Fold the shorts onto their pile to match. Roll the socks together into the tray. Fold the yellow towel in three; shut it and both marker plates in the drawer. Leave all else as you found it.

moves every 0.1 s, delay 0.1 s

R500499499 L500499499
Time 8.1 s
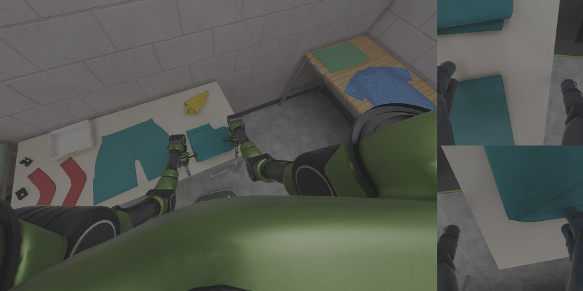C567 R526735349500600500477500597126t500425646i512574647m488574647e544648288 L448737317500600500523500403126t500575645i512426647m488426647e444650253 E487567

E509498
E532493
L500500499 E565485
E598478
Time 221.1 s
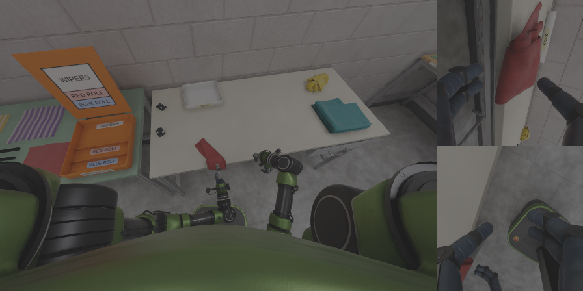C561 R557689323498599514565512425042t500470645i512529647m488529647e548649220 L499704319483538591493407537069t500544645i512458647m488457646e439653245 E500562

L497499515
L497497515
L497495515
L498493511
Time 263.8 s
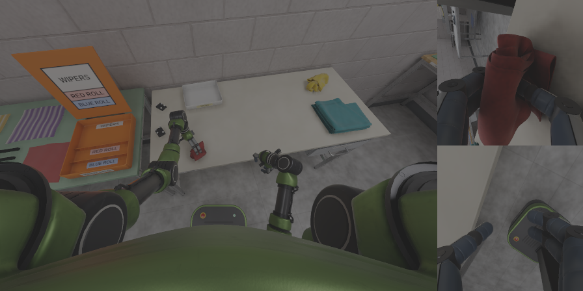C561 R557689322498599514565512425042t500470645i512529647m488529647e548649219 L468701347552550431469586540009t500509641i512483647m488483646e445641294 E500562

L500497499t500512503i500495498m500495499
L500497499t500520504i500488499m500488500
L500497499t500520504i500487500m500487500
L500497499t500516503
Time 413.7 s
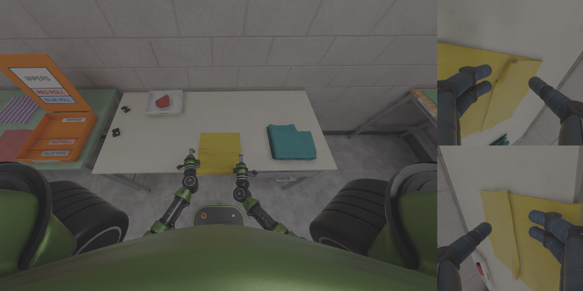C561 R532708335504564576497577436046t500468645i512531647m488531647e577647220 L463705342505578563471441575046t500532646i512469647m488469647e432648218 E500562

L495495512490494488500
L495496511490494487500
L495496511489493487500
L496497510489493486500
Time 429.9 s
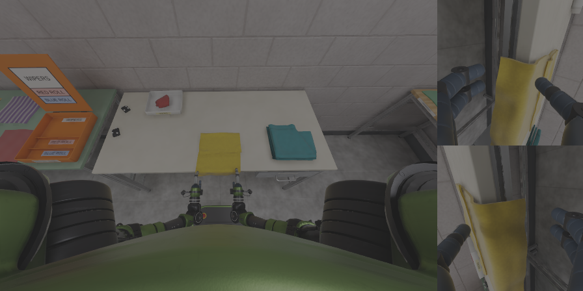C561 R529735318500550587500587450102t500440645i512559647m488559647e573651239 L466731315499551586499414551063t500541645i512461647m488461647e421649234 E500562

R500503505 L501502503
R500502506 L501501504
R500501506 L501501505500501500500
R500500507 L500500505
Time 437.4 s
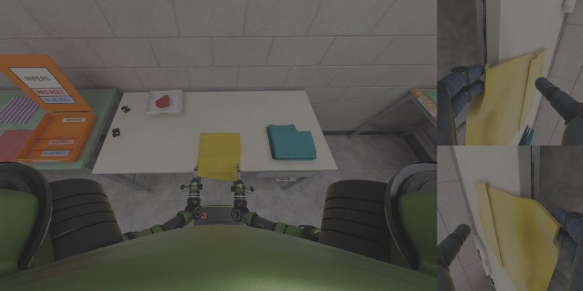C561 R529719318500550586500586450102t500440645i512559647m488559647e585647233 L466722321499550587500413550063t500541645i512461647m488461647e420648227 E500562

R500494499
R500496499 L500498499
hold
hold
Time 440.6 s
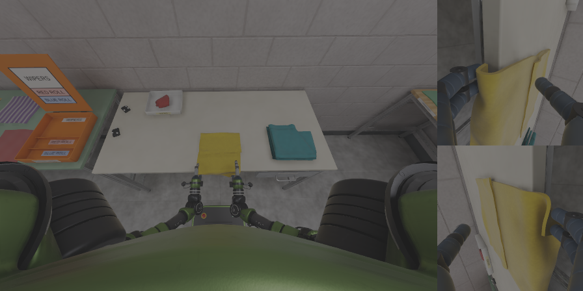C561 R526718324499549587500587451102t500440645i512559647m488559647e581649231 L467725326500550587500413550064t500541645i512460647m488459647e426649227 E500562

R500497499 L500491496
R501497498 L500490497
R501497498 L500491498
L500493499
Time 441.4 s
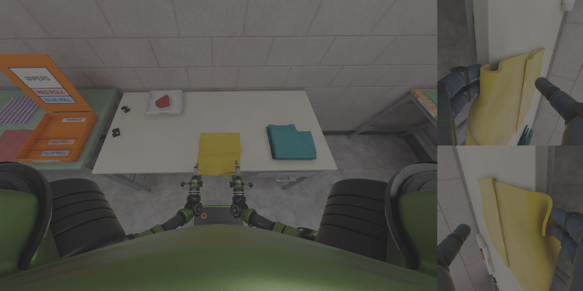C561 R527717323499549587500587451102t500440645i512559647m488559647e582648231 L467721325500550587500413550064t500541645i512460647m488460647e422648225 E500562

R500500488t500504500i500497500m500496500 L500501490t500496500i500504500m500504500
R501501478t500512500i500489500m500489500 L500503480t500488500i500512500m500512500
R502502472499500499500t500512500i500489500m500489500 L499503474t500488500i500512500m500512500
R502501475t500512500i500489500m500489500 L499502476t500488500i500512500m500512500
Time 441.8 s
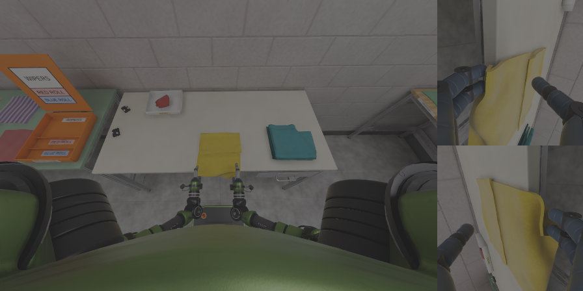C561 R527717317499549587500587451084t500449646i512550647m488551647e586647234 L467722319500550587500413550046t500532646i512469647m488469647e418647228 E500562

R502499482t500512500i500489500m500488500 L499499480t500488500i500512500m500513500
R502496488498501500500t500512500i500488500m500488500 L500496485499499500500t500496499i500503499m500504499
R502487493497501500500t500512500i500488500m500488500 L501486489497499500500t500486495i500512496m500512496
R502478496496500500500t500512500i500488500m500488500 L501476492496500500500t500498500i500502500m500502500
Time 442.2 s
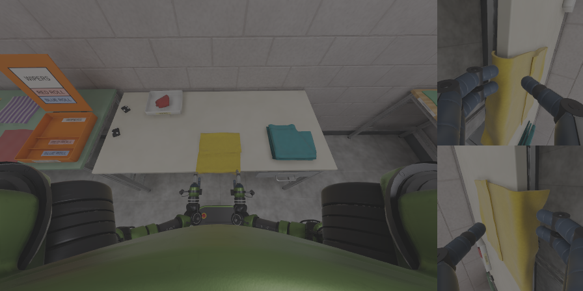C561 R528716312500551586500586449057t500463646i512537647m488537647e591646238 L467720313499551586500414551025t500521644i512479646m488479646e411646232 E500562

R503476498496500500500t500512500i500488500m500488500 L501473494496500500500t500489497i500509498m500510498
R503479501497500500500t500512500i500488500m500488500 L502475498497500500500t500502503i500499502m500499502
R502484506497500500500t500507500i500488500m500488500 L503481504497500500500t500494498i500505499m500505499
R502488512497500500500t500509497i500493498m500493498 L502485511497500500500t500505502i500498501m500497501
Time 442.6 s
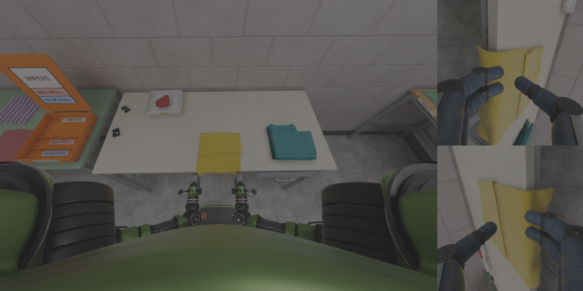C561 R529708312500555583500583445029t500477646i512523647m488523647e596643235 L467712312499555583500417555015t500515644i512483646m488484646e405643230 E500562

R502491519497500500500t500503500i500497500m500497500 L503488519497500500500i500499501
R502492526497500500500t500508498i500494498m500494498 L503489526497500500500m500497501
R502493533497500500500t500517493i500486495m500486495 L504490533496500500500
R502494538496500500500t500502500i500498500m500498500 L504491538496500500500
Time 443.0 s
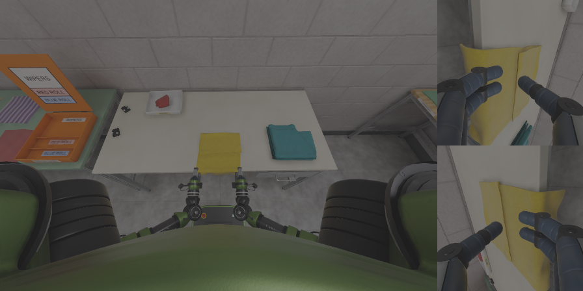C561 R529706321500559581500581441010t500487643i512514645m488514644e591643224 L468708321499559581500419559020t500519645i512482647m488482646e411643221 E500562

R502495542496500500500t500493503i500504502m500504502 L504492542496500500500
R502496544496500501500 L503493544497500500500
R502496543497500501500 L503495543497500500500
R502497541497500500500 L503496541497500500500
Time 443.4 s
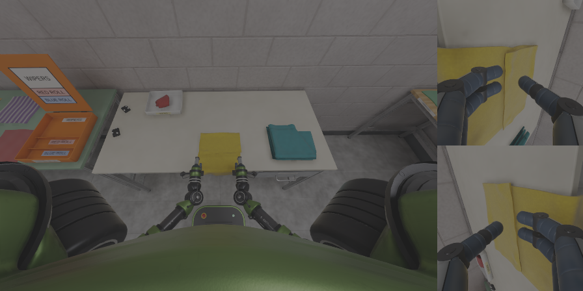C561 R530704338500563577500577437020t500481645i512518646m488518646e577647219 L470706338499563578500422563020t500519645i512482647m488482646e425647219 E500562

R502499539497499500500 L503498539496500499500
R502500538497499500500 L503499537
R502501537497500500500 L503501536497500500500
R501502537497500500500 L503501536497500500500
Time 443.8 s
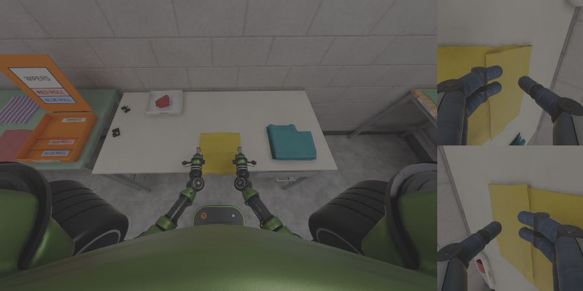C561 R530704350500566575501575434020t500481646i512518646m488518646e567650225 L471706350499566575499425566020t500519645i512482647m488482646e434650225 E500562

R501503536497500500500 L503502537497500500500
R501503536497500500500 L502502537497500500500
R501504535497500500500 L502503535497500500500
R501504534497500500500 L502503534497500500500
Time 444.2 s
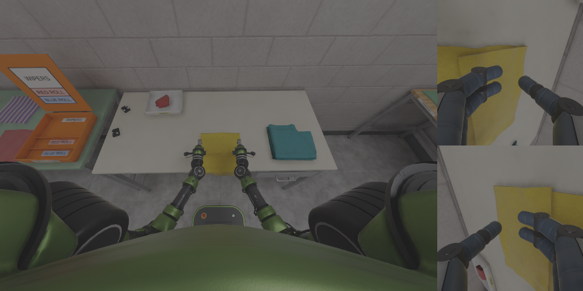C561 R531706363499569573501573431020t500481646i512518646m488518646e561652234 L471707363499569573499427569020t500519645i512482647m488482646e440653235 E500562

R501505532497500500500 L502504532497500500500
R501505531497500500500 L502504531497500500500
R501506529 L502505528497500500500
R501506527498500500500 L502505527
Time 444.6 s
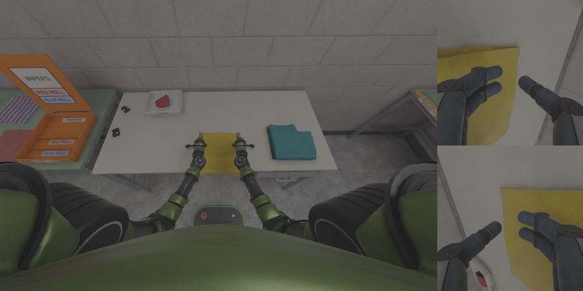C561 R531708375499571570501570429020t500481646i512518646m488518646e556653245 L472709375499571570499430571020t500519645i512482647m488482646e445653246 E500562

R501507524497500500500 L502506524498500500500
R501507523 L502506523498500500500
R500507520498500500500 L502506520497500500500
R500508518498500500500 L502507519
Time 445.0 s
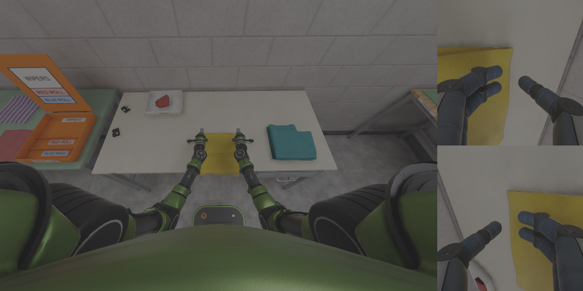C561 R531711383499573568501568427020t500481646i512518646m488518646e554653254 L473711383499573568499432573020t500519645i512482647m488482646e448653255 E500562

R500510516 L502509516
R500513515 L501512515499500500500
R500516513 L501516513
R500518511 L501518511
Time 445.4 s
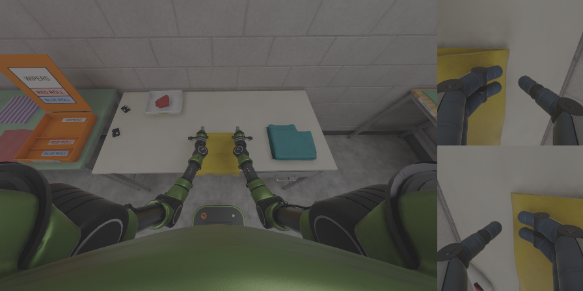C561 R531716389499574567500567426020t500481646i512518646m488518646e552652262 L473716389499574567499433574020t500519645i512482647m488482646e450652263 E500562

R500513507 L501513506
L501506502
hold
hold
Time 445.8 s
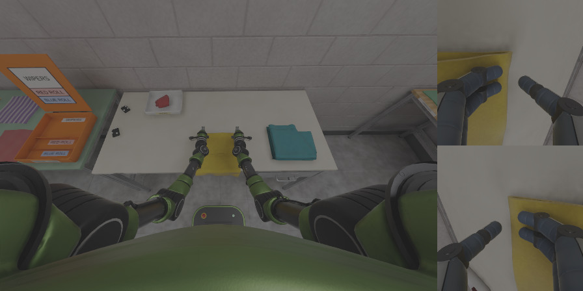C561 R531719391499574567500567426020t500481646i512518646m488518646e551651265 L473719391499574567499433574020t500519645i512482647m488482646e451651266 E500562

hold
hold
hold
R500502500 L500503500
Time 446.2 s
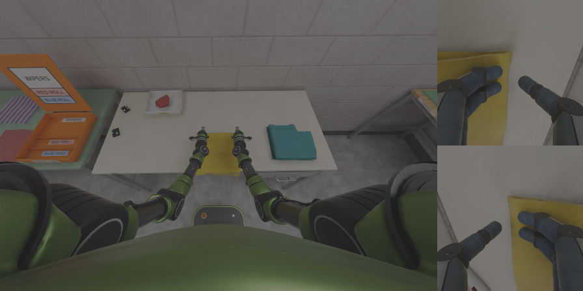C561 R531719391499574567500567426020t500481646i512518646m488518646e551651265 L474719391499574567499433574020t500519645i512482647m488482646e451651266 E500562

R500505499 L500505500
R499505500 L499505500
R499503501500501500500 L499503500
R498501503 L498502501
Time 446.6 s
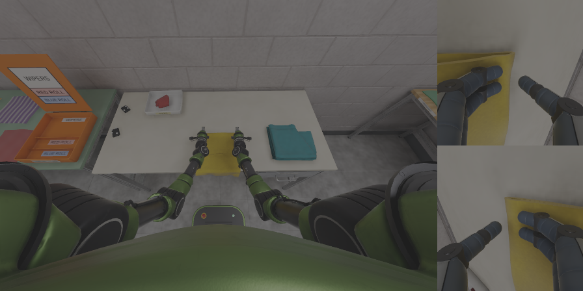C561 R531721392500574567500567426020t500481646i512518646m488518646e550651267 L473721391499574567499433574020t500519645i512482647m488482646e452651267 E500562

R498501505 L498501503
R497500507 L497500505500499500500i500499500
R496500508 L497500506
R496500509 L497500506500498500500
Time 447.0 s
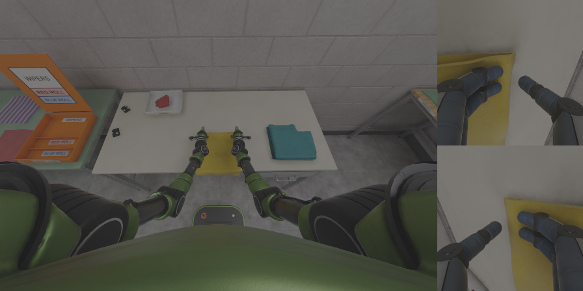C561 R530721394500574567500567426020t500481646i512518646m488518646e549650270 L473721393499574567499433574020t500519645i512483646m488482646e452650270 E500562

R496500509i500501501 L497500505i500498500
R497500508 L496500505501498500500
R496499508 L496500505501498500500i500498501m500499501
R497500507m500501501 L496500505i500498501
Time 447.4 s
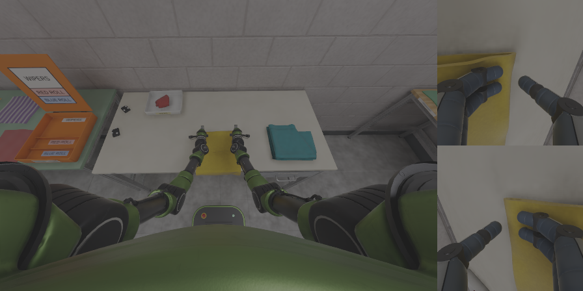C561 R529721397500574567500567426019t500481646i512517647m488518646e548649274 L471721395498574567497433574020t500519645i512483646m488483646e452650272 E500562

R496500508 L497500504500498500500
R497500507 L497500504
R497500507 L497500503500498500500i500498501m500498500
R497500506i500502500 L497500503
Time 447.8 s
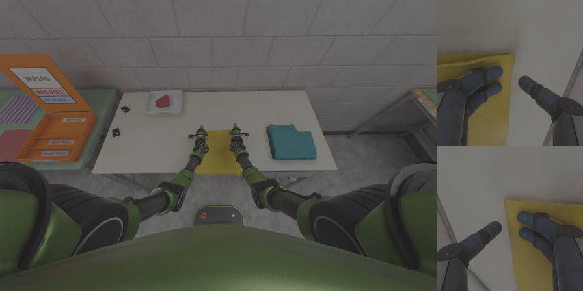C561 R528721400500574567500567426019t500481646i512517647m488517647e547648277 L470721397496574567495433574020t500519645i512482646m488483647e453649274 E500562

R497499506 L497500503
Ri500503500 L498500502500499501500
Ri500503501
R500500500500500500500
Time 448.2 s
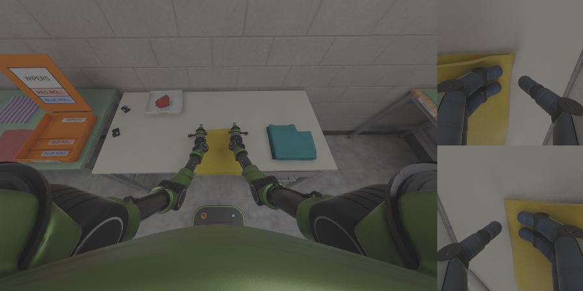C561 R527721401500574567500567426020t500481646i512518646m488518647e547647279 L469721398495574567495433574020t500519645i512482647m488482646e453649275 E500562

hold
Li500497500m500498501
Rm500502500
hold
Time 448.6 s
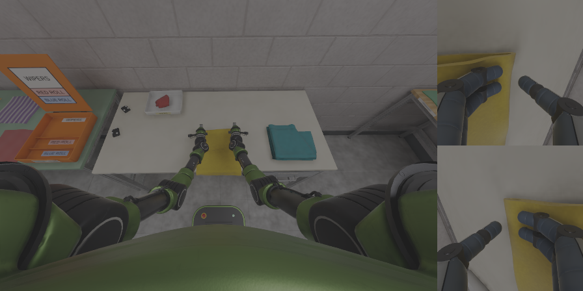C561 R527721402500575567500567425020t500481646i512518647m488518647e547647280 L469721398495574567495433574020t500519645i512482646m488482647e453649275 E500562

R500498499t500496500i500507501m500506500 L500498499t500505500i500493501m500494501
R500488498t500492500i500512501m500511500 L499489498t500508500i500488501m500489500
R500478497i500513500m500512500 L499479497i500487501m500488500
R500475495i500511500m500510500 L500475495i500489500m500490500
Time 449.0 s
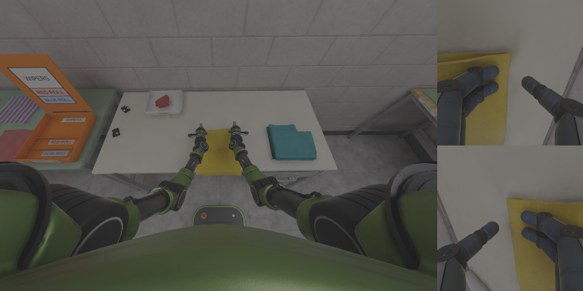C561 R527718401500575566500566425035t500474646i512527647m488526647e547648276 L469718397495575566495433574035t500526645i512473647m488474647e452649272 E500562

R499477493i500502500m500501500 L501476493502500500500i500498500m500498500
R500484490502500500500i500497500m500497500 L501483490502501500500i500503500m500503500
R500489488503500500500 L500489488503501500500i500505500
R501493484503500500500i500497500 L500493485503501500500
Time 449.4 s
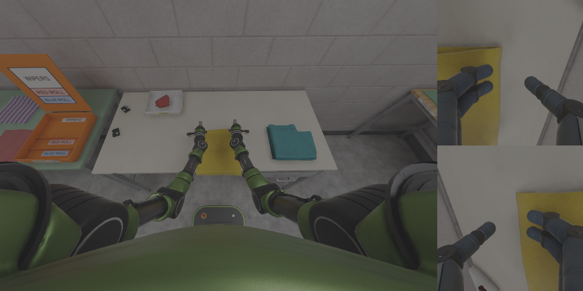C561 R527712398500573568500568427037t500473646i512528647m488527646e549650270 L469711394495573568495432573037t500527645i512473647m488473647e451651266 E500562

R501494480503500500500 L500495481503501500500
R501495474503500500500 L500495476503501500500
R501494469504500500500 L500495471504501500500
R501494464504500500500 L500495467504501500500
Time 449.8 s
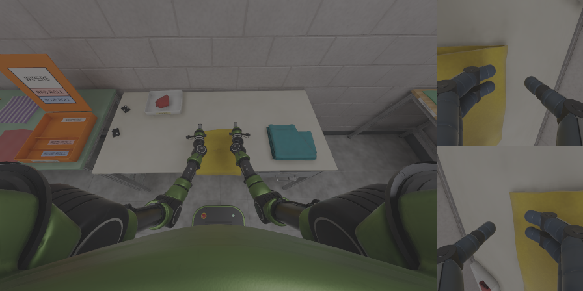C561 R527710390500571570500570429036t500473646i512527647m488526646e551652261 L469710387496571571496429571037t500527645i512474647m488473647e449653257 E500562

R502495460504500500500 L500496464504502500500
R502497457504499500500 L499496460504502500500
R503497454504499500500 L499497457504502500500
R503497451504500500500 L500497455504501500500
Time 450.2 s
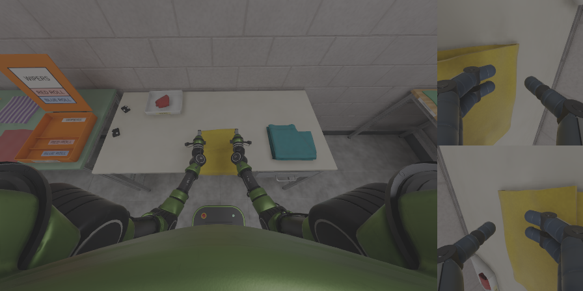C561 R528709376500568574500574432036t500473646i512526647m488526646e556653246 L469709373498567574498426567037t500527645i512474647m488474647e444653244 E500562

R503497449504500500500 L500498453504501500500
R502498449504500500500 L500499452504501500500
R503499450504500500500 L500499452504502500500
R503500452504500500500 L500499454504502500500
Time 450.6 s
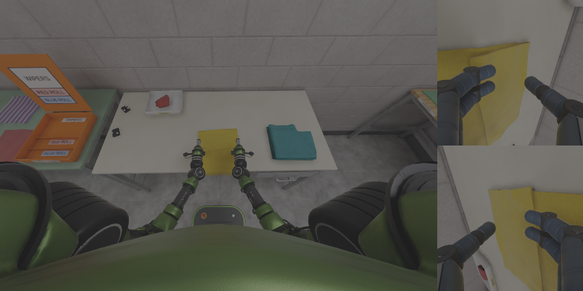C561 R530708356500564577500577436036t500473646i512526647m488526646e563652232 L469708355499563577499423563037t500527645i512474647m488474647e438652231 E500562

R502500453504500500500 L500500456504502500500
R502501454505500500500 L499501456505501500500
R502502454506500500500 L500503456506500500500
R502504454507500500500 L500504455506500500500
